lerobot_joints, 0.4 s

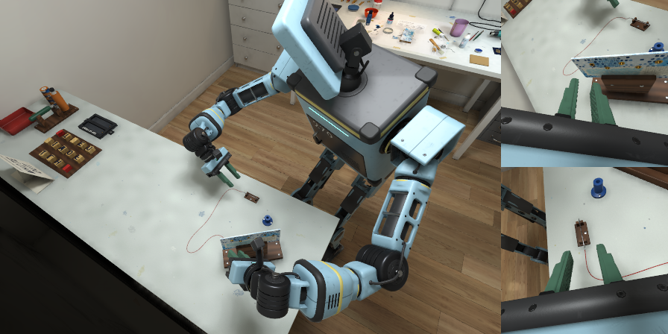R joints 69 43 -42 100 -78 90 -68, 448 -158 877, -27 66 -70, 92 38 0, 36. L joints 89 27 -39 70 -82 86 -99, 620 127 978, -1 -79 -61, -77 39 -50, 19. Torso joints 402. Base. Camera 731 407 1741, -34 -52 -78, -81 59 -4
{"right_j1.pos": 69.4, "right_j2.pos": 42.7, "right_j3.pos": -41.9, "right_j4.pos": 100.5, "right_j5.pos": -78.4, "right_j6.pos": 89.5, "right_j7.pos": -67.8, "right_grip.pos": 33, "left_j1.pos": 88.7, "left_j2.pos": 27.2, "left_j3.pos": -39.2, "left_j4.pos": 69.7, "left_j5.pos": -81.6, "left_j6.pos": 86.5, "left_j7.pos": -98.6, "left_grip.pos": 17, "t1.pos": 402.3, "forward.pos": 0.0, "left.pos": 0.0, "turn_left.pos": 0.0}

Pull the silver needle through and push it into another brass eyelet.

{"right_j1.pos": 68.0, "right_j2.pos": 42.0, "right_j3.pos": -43.0, "right_j4.pos": 101.3, "right_j5.pos": -80.3, "right_j6.pos": 87.8, "right_j7.pos": -67.7, "right_grip.pos": 33, "left_j1.pos": 88.0, "left_j2.pos": 26.8, "left_j3.pos": -39.5, "left_j4.pos": 70.5, "left_j5.pos": -82.1, "left_j6.pos": 85.5, "left_j7.pos": -98.1, "left_grip.pos": 17, "t1.pos": 402.3, "forward.pos": 0.2, "left.pos": 0.0, "turn_left.pos": 0.0}
